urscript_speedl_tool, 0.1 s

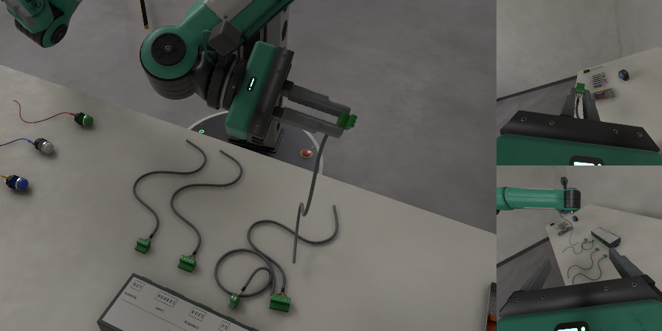R -299 374 726, 67 31 -67, -73 15 -66, 110. L 105 378 436, 94 18 -29, -34 51 -79, 14. Camera 695, 0 72 69, 100 0 0

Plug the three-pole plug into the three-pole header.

speedl(in_tool([0.000, 0.000, 0.000, 0.00, 0.00, 0.00]), a=5) # right
rq_move(0) # right
speedl(in_tool([0.000, 0.000, 0.000, 0.00, 0.00, 0.00]), a=5) # left
rq_move(255) # left
